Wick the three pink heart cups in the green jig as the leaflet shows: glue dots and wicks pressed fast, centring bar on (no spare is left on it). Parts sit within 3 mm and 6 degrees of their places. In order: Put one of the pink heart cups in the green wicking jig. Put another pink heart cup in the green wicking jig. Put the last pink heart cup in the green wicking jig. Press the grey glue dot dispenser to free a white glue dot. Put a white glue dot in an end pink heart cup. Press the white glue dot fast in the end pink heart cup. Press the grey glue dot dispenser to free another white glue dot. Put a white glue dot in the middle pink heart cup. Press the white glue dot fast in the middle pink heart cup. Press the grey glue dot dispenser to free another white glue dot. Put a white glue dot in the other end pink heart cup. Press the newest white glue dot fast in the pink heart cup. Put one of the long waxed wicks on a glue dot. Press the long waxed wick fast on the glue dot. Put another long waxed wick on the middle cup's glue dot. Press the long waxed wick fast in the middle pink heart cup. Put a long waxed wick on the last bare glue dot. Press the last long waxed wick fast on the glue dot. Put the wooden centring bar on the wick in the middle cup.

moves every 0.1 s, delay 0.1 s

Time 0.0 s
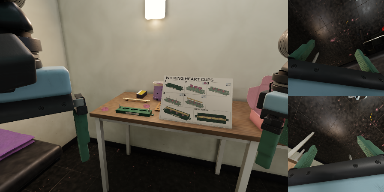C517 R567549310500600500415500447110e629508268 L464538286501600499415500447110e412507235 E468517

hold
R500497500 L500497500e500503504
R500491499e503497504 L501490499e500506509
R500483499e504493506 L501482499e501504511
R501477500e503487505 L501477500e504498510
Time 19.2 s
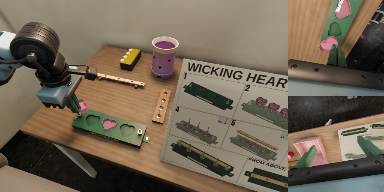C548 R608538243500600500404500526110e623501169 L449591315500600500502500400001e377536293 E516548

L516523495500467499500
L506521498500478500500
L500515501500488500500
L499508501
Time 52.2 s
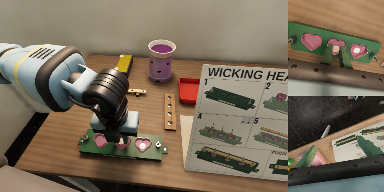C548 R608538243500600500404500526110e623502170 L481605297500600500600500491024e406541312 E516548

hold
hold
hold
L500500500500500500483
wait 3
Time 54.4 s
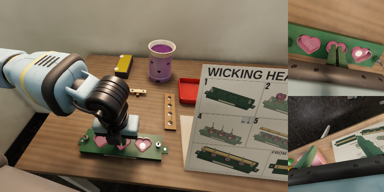C548 R608538243500600500404500526110e623502170 L481609297500600500600500491004e406544312 E516548

L500482501
L498474513
L495473527500498500505e490482496
L492479543500497500500e489487495
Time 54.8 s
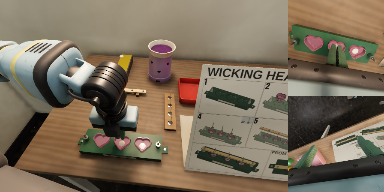C548 R608538243500600500404500526110e623502170 L481601301500600500600500491004e405540311 E516548

L490487555500496500505e489495495
L490494560500496500500e493499497
L490498561500495500505e500499500
L490500560500494500500
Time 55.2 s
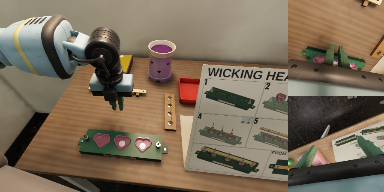C548 R608538243501600500404500526110e623502170 L476596328500600499600500498017e401537309 E516548

L489499562501494500504
L489500561501495500500
L490500561501495500504
L490500560501495500500
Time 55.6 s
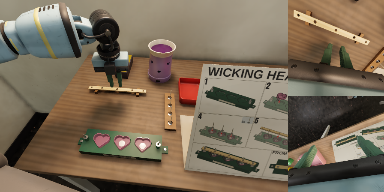C548 R608538243501600501404500526110e623502169 L471595355501600499600499507025e407538312 E516548

L491501558501495501500
L492502552501496501500
L493503543
L494504537501498500500
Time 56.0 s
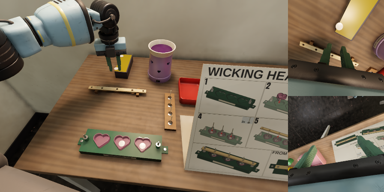C548 R608538243501600500404500526110e623501169 L467596377500600499599500512025e421539316 E516548

L496505528
L498506518
L500504508
hold
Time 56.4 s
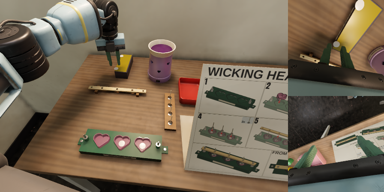C548 R608538243501600500404500526110e623501169 L465598386501600499599499513025e432541317 E516548

hold
L500505501501499501500
L501510501
L501512500
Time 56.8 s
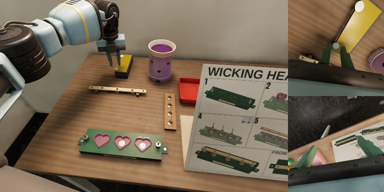C548 R608538243500600500404500526110e623502170 L466600386500600500599500514025e432542317 E516548

L500510500
L500509500
L500508500
hold
